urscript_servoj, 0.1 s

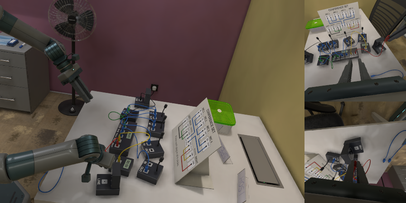R joints 38 28 -26 75 -113 80 126, 712 -224 164, 20 55 -81, -94 35 1, 11. L joints 48 31 -62 125 27 -92 58, 609 80 285, 61 -17 -78, -26 -96 0, 23. Torso joints 818. Base. Camera 727 -1003 949, 15 85 -51, 99 -8 15
servoj([0.6574, 0.4945, -0.4500, 1.3137, -1.9741, 1.4032, 2.1962]) # right
rq_move(234) # right
servoj([0.8429, 0.5356, -1.0900, 2.1865, 0.4658, -1.6072, 1.0062]) # left
rq_move(209) # left
set_torso([0.818])
set_base([0.000, 0.000, 0.0000])

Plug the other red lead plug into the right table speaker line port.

servoj([0.6395, 0.4397, -0.4638, 1.1846, -1.9881, 1.3264, 2.0738]) # right
rq_move(255) # right
servoj([0.8420, 0.5357, -1.0906, 2.1873, 0.4645, -1.6068, 1.0066]) # left
set_base([0.000, 0.000, -0.0004])
